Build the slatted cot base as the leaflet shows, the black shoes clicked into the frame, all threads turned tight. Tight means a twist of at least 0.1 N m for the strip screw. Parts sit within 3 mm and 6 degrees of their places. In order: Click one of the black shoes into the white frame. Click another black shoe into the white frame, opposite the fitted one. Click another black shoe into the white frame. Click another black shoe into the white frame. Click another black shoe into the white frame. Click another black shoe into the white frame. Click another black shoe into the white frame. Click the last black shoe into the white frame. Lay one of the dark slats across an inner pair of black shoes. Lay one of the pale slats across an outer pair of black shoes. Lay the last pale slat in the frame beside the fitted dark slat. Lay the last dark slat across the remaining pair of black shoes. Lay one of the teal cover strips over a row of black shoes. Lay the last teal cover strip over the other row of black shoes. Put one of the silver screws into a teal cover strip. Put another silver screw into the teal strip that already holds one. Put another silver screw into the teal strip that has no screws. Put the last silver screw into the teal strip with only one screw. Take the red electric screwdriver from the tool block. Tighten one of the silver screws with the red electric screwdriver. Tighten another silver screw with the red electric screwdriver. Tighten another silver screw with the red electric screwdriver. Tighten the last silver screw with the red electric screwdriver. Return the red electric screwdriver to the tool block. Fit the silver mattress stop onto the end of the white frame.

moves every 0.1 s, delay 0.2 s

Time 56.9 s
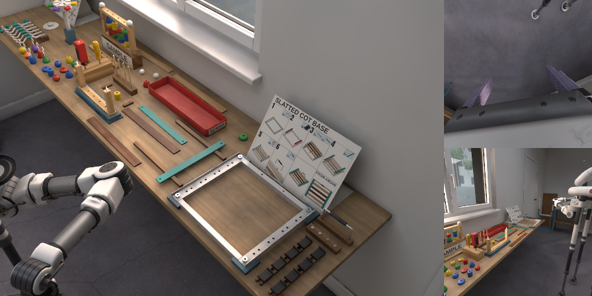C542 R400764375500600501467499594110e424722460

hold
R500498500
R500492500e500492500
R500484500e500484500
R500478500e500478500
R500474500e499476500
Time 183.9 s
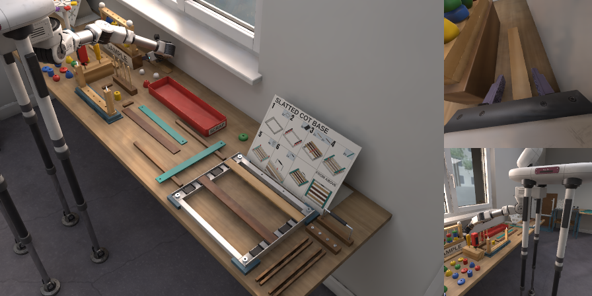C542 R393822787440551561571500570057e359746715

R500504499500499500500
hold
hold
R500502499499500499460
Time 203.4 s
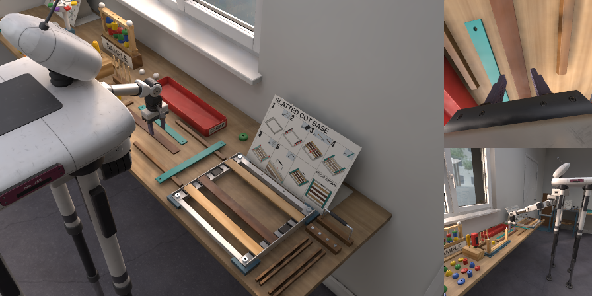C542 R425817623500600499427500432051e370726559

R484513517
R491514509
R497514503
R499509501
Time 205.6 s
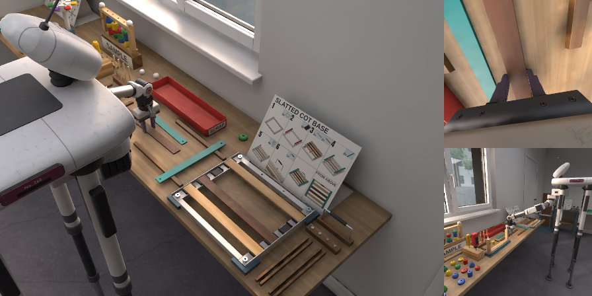C542 R414824633500600500427500432037e374732560

R534486467498501499500
R540489461498501499500
R543492458498500498500
R543493458498500498500
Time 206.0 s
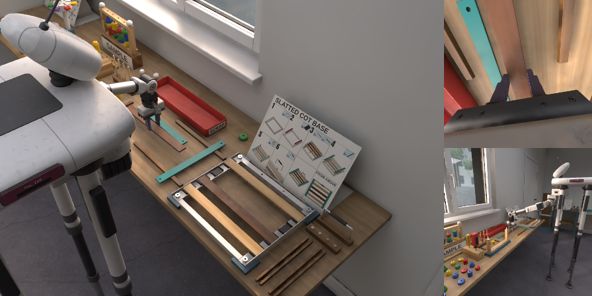C542 R423816625501600499427500432037e370726559

R543494458
R543494457
R543495457
R542495458e517500509
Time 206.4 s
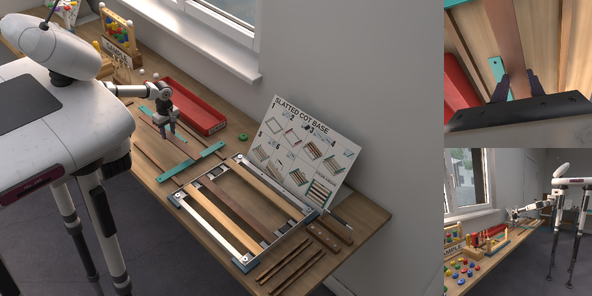C542 R445812604503600497427500432037e373722560

R543496458499501500500e521504510
R543496458e524502511
R543497458
R542498458
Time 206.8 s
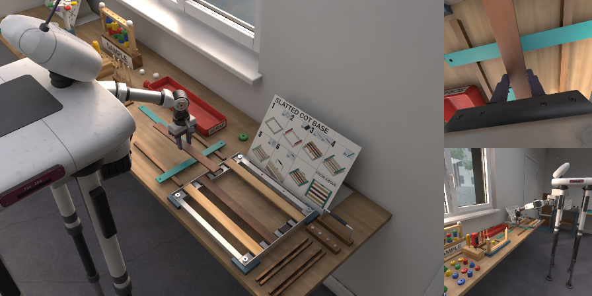C542 R461810588502600497426500432037e379722563

R542497458501500500500
R542497458
R543497458
R543498458500501501500
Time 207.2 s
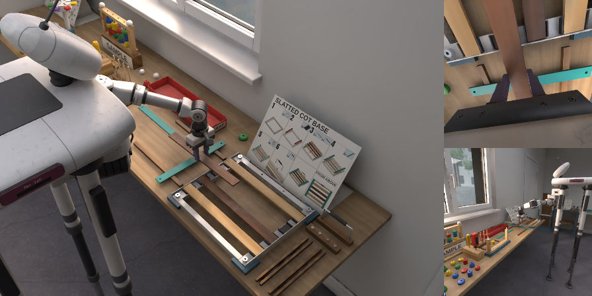C542 R480809570502600498426500433037e393722568

R543498458e550509504
R543497459
R542497459
R542498459501500500500
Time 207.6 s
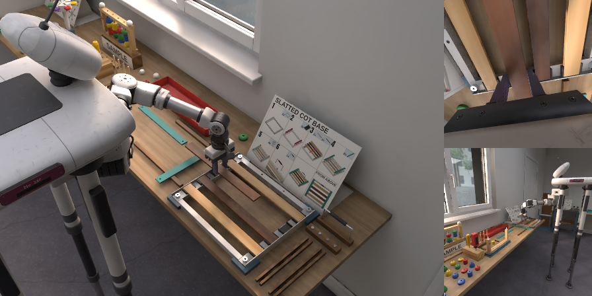C542 R499808552500600499426499433037e414724572

R539498461
R533498467
R524498476500501500500
R516499484
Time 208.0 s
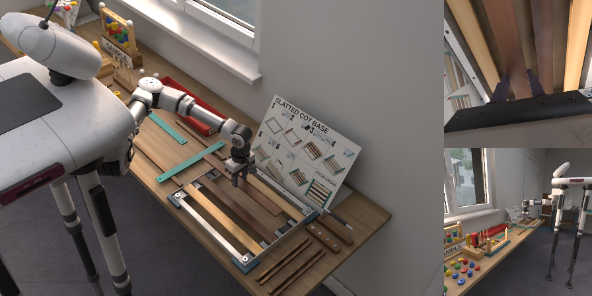C542 R517807535500600500426500433037e436726569

R508499493
R502499498
hold
hold
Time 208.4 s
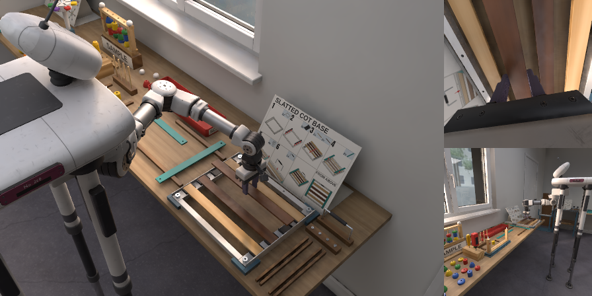C542 R525807527500600500425500434037e446727567

R500504502503500498500
R499507503505500496500
R498509503507500495500
R499511504508500494500
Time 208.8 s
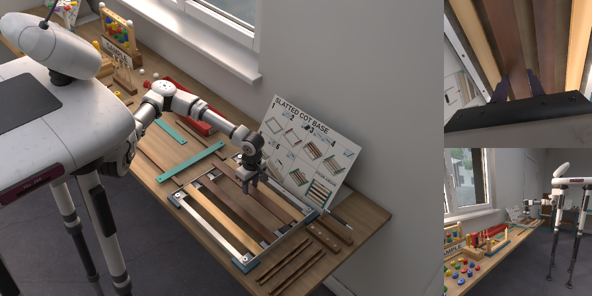C542 R525808528501600501425502434037e446727567

R500509503506500495500
R499507502504500497500
R499507501
R500509499501500499500
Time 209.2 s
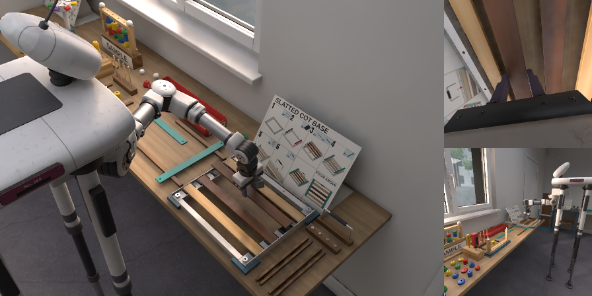C542 R524812529509599512426514434037e445727567

R502508498
R504505497
R503504498499500499500
R501505499498500499500
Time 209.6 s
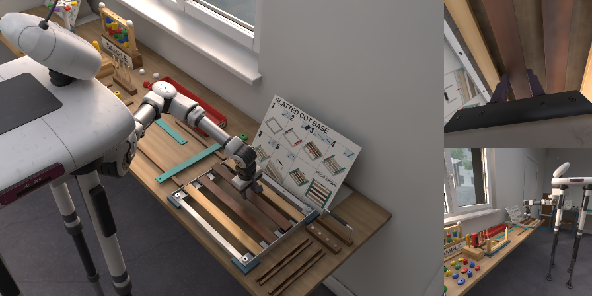C542 R524815529510599514426517435037e446729567

R500504499498500498500
R499503499
R497502498499500500500
R495501497498500501500
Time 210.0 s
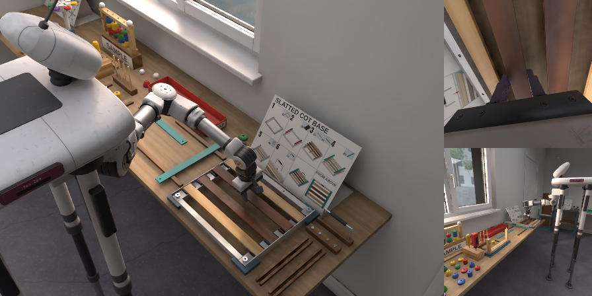C542 R525817529512599512426517434037e445731567

R497502498495500504500
R499503499493500508500
R499505500493500509500
R500505500494500507500
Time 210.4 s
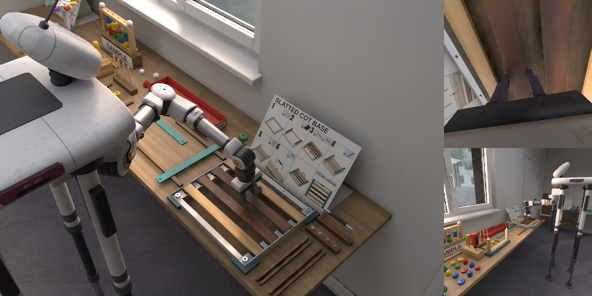C542 R524818528510599509426513434037e445731567

R501504500496500503500
hold
hold
R501502501
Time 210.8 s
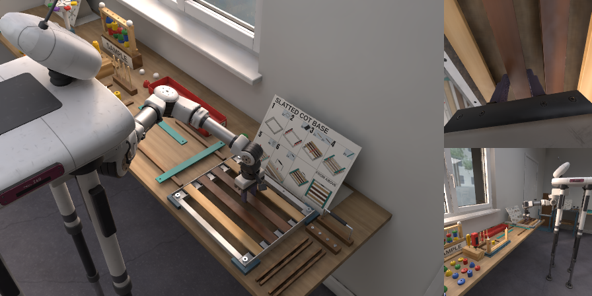C542 R524819528499600501425500434037e447732566

R501501501499500500517
hold
hold
R500500500500500499500
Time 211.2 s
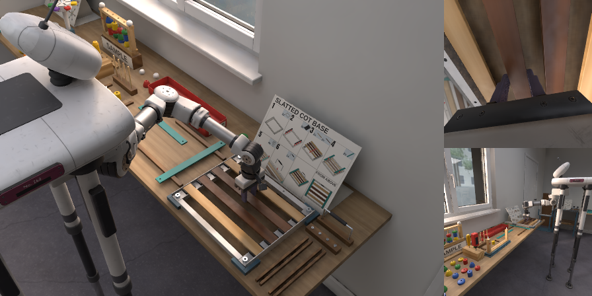C542 R524819528499600500425499434037e447732566

R500497500
R499487501
R497478504e492491504
R485478519
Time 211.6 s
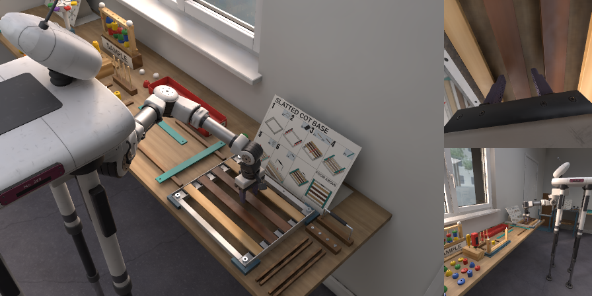C542 R524818528500600500425500434054e447732566

R471484535500500500492
R463491545
R461496548
R461499549
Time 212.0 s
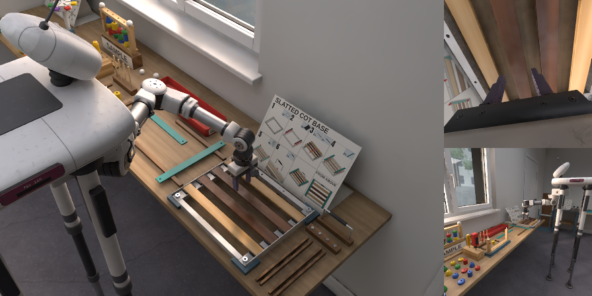C542 R515810539500600500425500434053e437727569

R460500549
R460501549e453497499
R461501549
R461502549
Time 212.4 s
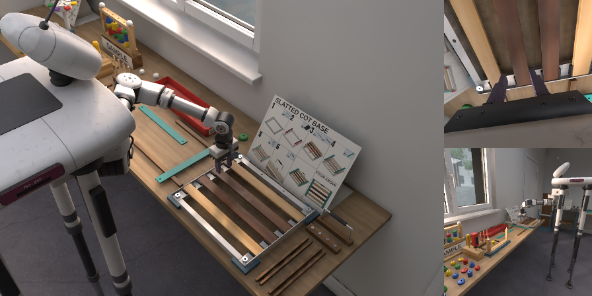C542 R498809560500600500425500434046e415723572

R461503549
R460504549
R460504549
R461504549
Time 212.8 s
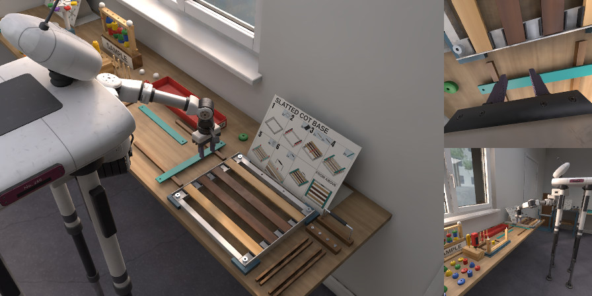C542 R481810581500600500425500434046e397722570

R461504549
R461504549
R461504548
R464504545501500501500
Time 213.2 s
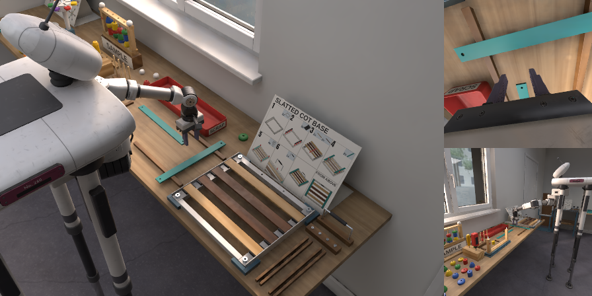C542 R463812602500600499425500434046e387722567

R468503540
R477502529
R485502519
R493501509
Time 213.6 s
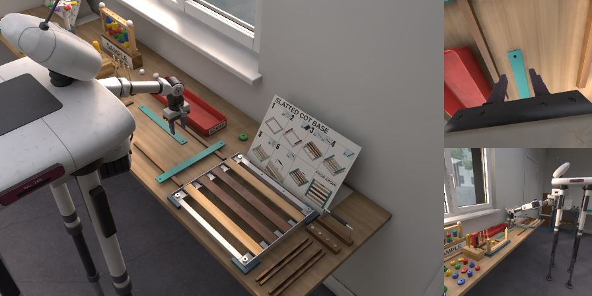C542 R448814620500600500425500434046e384724565

hold
hold
R494507507
R487515513
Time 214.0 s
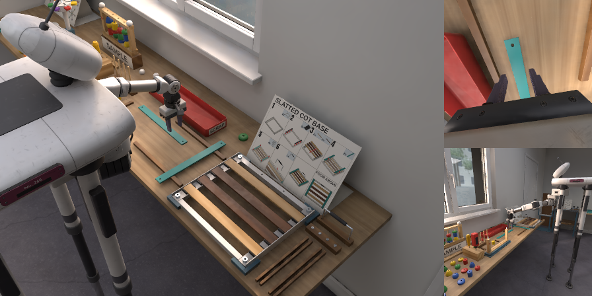C542 R445814624500600500425500434046e384725565

R488520513
R491521509
R495520505
R498517502
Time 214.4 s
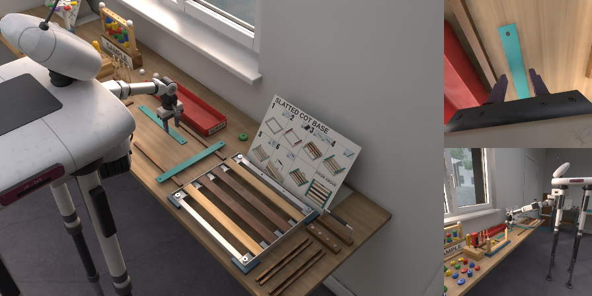C542 R441821628500600500425500434046e385729565

R500509500
hold
hold
R501500500
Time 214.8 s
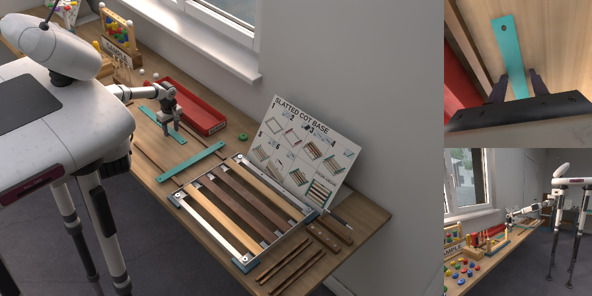C542 R440826629499600500425500434046e386733565

R501498500500500500460
R500498500500500499460
R500498500500500499460
R500499500500500500500
R500500500500500500468
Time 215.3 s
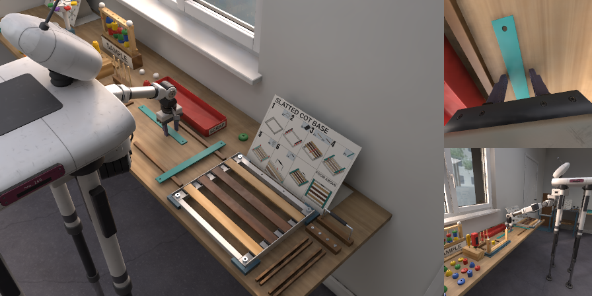C542 R440826629500600500425500434039e386732565

hold
hold
hold
R500489500
R501478498500502501500e494489498
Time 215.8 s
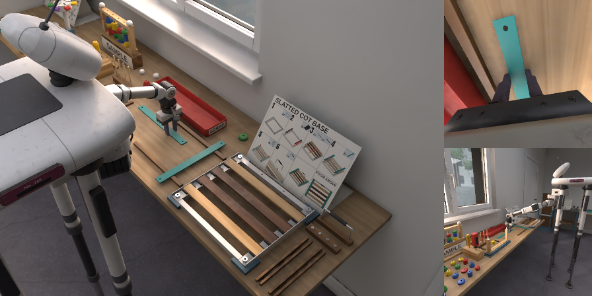C542 R440826629500600500425500434032e386732565

R503472487502510501500
R505474474504519502500
R508476463505528503500
R511478457504534503500
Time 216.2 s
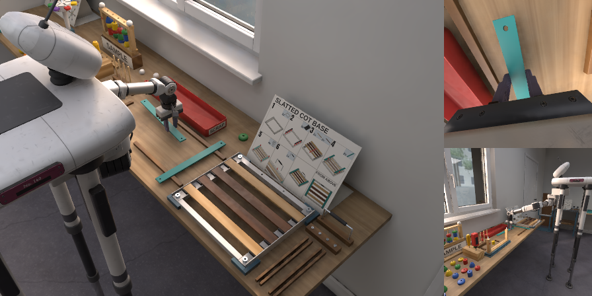C542 R441816625500600502419501442032e382728564

R512483458501533502500
R510489465498529502500
R508494475497522502500
R505497484498515501500
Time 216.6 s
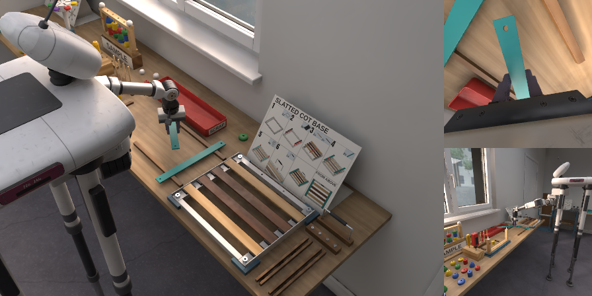C542 R446807606499600507400499491032e374717560

R503498492499507500500
hold
R500500500500500500500
hold
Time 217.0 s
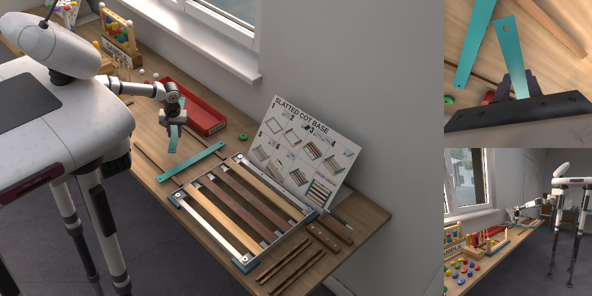C542 R448806602499600505400498504032e373715560

hold
B499496500
B497489499
B495482499
B494475499
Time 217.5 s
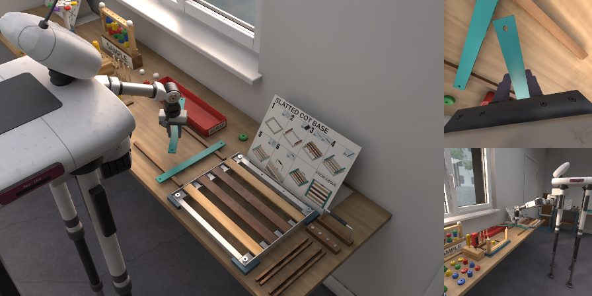C542 R448807601499600505400499504032e374716560

B492469499
B491465498
B490463498
B490461498
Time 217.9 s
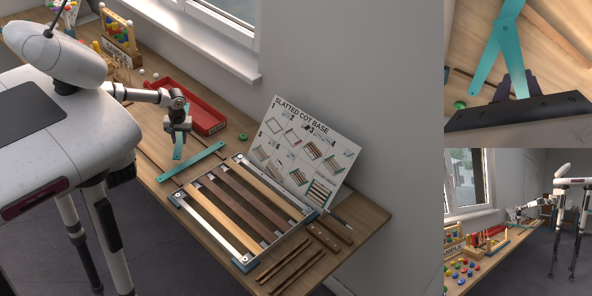C542 R454807590499600505400499505032e379716551

B490461498
B490463498
B491467498
B492472498
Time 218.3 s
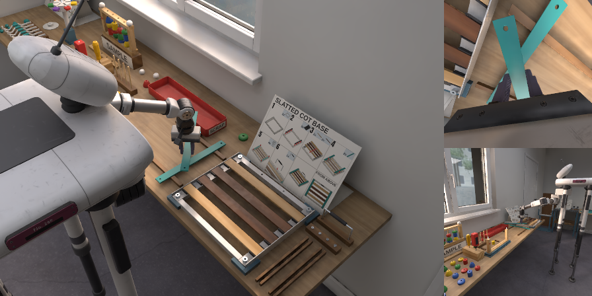C542 R464807574499600505400498505032e388716535

R500500501 B494477499
B496483499
B498491499
hold
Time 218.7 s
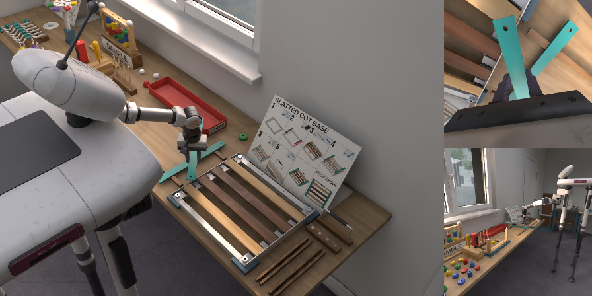C542 R470806563499600505400498506032e395716523

hold
hold
hold
hold
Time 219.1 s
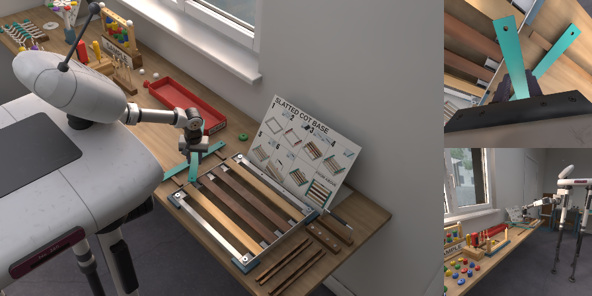C542 R471807562499600505400499506032e396716521

R502500493500506500500
R503501486499512500500
R505501478499519501500
R507501472499524501500
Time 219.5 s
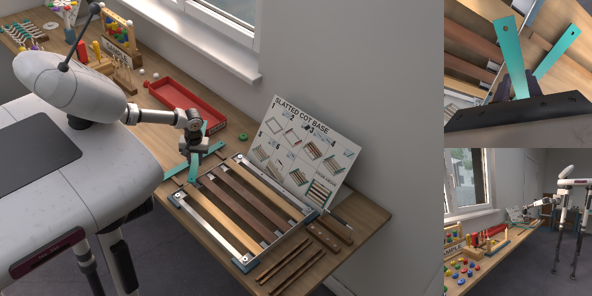C542 R471807560499600505401499512032e396715521

R509502467498528500500
R508502465498530500500
R508502468498527500500
R507502474499522500500
